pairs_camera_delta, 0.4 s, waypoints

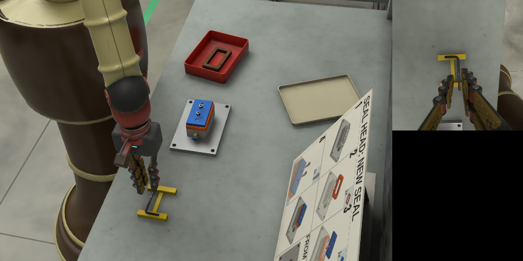R -108 117 1319, 8 69 72, -96 -13 23, 15. Camera 1945, -8 -69 -72

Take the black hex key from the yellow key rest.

position x=+1 y=+38 z=+37 rotation rx=-0.5 ry=-0.1 rz=+0.0
